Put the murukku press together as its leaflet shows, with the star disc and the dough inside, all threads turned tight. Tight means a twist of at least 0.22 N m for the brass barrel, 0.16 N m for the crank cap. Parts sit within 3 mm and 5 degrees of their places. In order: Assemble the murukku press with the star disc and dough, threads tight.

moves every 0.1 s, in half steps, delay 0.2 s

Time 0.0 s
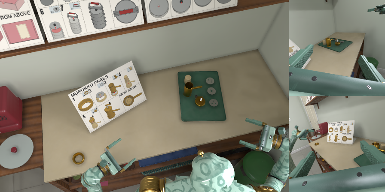C560 R606786362409507541541498591110e660850317 L469804348575507565560533427110e452845260

hold
B502499505
B506496517
B513492532
B519489547
B524486560
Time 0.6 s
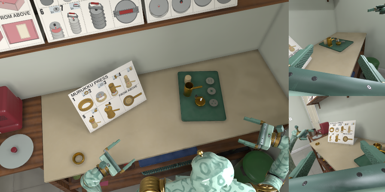C560 R603786366407507536536498593110e660850324 L467804346572507569563534430110e454845258

B527485568
B529484571
L500500500 B529484571
R500500500 B526485565
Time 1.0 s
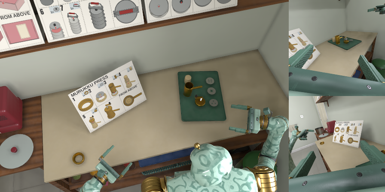C560 R590786384402507518518498598110e654850353 L460804338558507581575533443110e464845249

B522487556
B517490542
B511494527
hold
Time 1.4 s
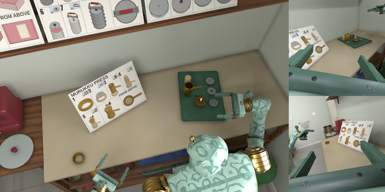C560 R578786397400507503503498600110e646850373 L456804332545507589583533456110e472845245

hold
hold
hold
hold
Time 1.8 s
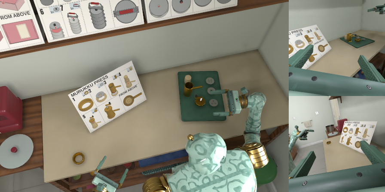C560 R575786399400507500500498600110e643850380 L455804330542507590584533458110e475845243

hold
hold
L500498500
L499494502504500499500
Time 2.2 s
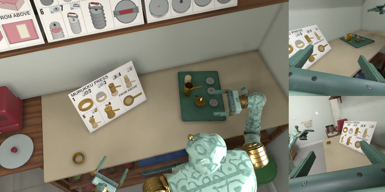C560 R575786399400507500500498600110e643850380 L455804330542507590584533458110e475845243

L496486507508498500500e497500503
L493478512512498499500e494498499
L491472515518498498500e492498502
L488464517524496496500e491502506
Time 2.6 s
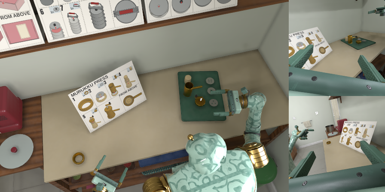C560 R575786399400507500500498600110e643850380 L455802331542503591585535460110e475846244

L482454521527494493500e490502509
L477446522531492490500e486500510
L468440520532488488500e486500510
L460438520535486483500e484502512
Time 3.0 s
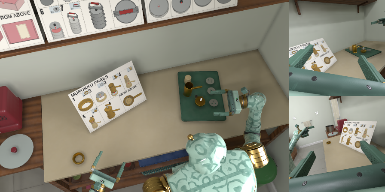C560 R575786399400507500500498600110e643850380 L451792336538483591588538470110e471845245

L451436520536484479500e483502515
L441436519535480475500e481502515
L430442517534476469500e481500515
L418452518530474464500e481500515
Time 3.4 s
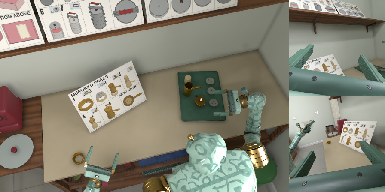C560 R575786399400507500500498600110e643850380 L441779340524457587595530489110e467845248

L408466519525472459500e480498517
L400482521520470454500e480498517
L395502524512468448500e479498515
L390526529503468446500e477496516
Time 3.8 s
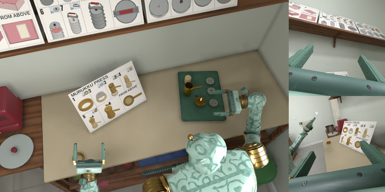C560 R575786399400507500500498600110e643850380 L425771344498440580599507508110e463844250

L393550533494468444500e477494516
L401574535486468444500e477494516
L416594535476470444500e477494516
L430612534468474444500e477490516
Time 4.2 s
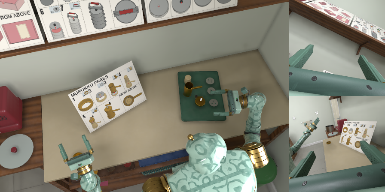C560 R575786399400507500500498600110e643850380 L401780351454451574588466532110e457843255

L446624532460476448500e477488516
L463632526455480451500e477488516
L482634519452484454500e477486514
L497632511446488458500e477486514
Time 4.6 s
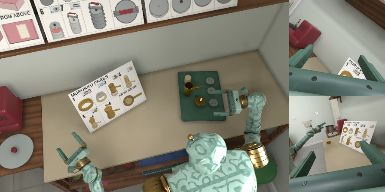C560 R575786399400507500500498600110e643850380 L388805358430492571564449557110e453842259

L509626502446492464500e479486514
L518616491445496468500e480486511
L525604484446500472500e482486511
L528588479449502476500e484488510
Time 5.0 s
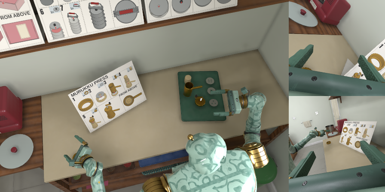C560 R575786399400507500500498600110e643850380 L389831359429536561547460579110e449839261

L529576476452504481500e484488510
L527564475457504484500e486490510
L524552473462504487500e488492509
L520540474468506489500e491492506
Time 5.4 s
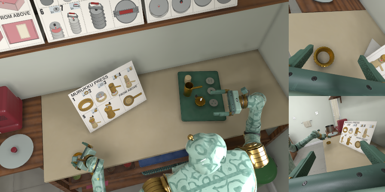C560 R575786399400507500500498600110e643850380 L395848355437564544544483588110e446837263

L518530479473506490500e491492506
L512522483480504493500e493494506
L507512488486502495500e495496503
L504506493493502498500
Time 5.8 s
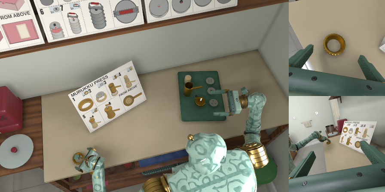C560 R575786399400507500500498600110e643850380 L398855350443575533546496588110e445836264

hold
L502500500
hold
hold
L478508510498500500482
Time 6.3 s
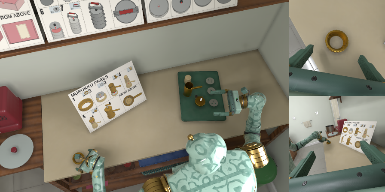C560 R575786399400507500500498600110e643850380 L399856349444577530547500588110e444836265

L457518519
L446526524
L450530523
L467526516
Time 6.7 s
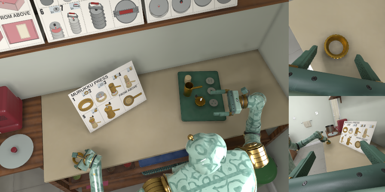C560 R575786399400507500500498600110e643850380 L393859352444578529547501588092e443835267

L485520508
L496510501
hold
hold
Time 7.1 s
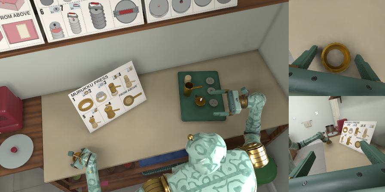C560 R575786399400507500500498600110e643850380 L387864355444578529547501588092e441835271

L502500500500500500464
hold
L500498500
L500498500
L500494500
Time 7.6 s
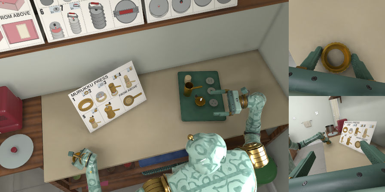C560 R575786399400507500500498600110e643850380 L387864355444578529547501588068e441835271

L505474503502500500500
L515452509502504500500e491490504
L547450525500512500500e490490509
L580460542500522500500e491492513
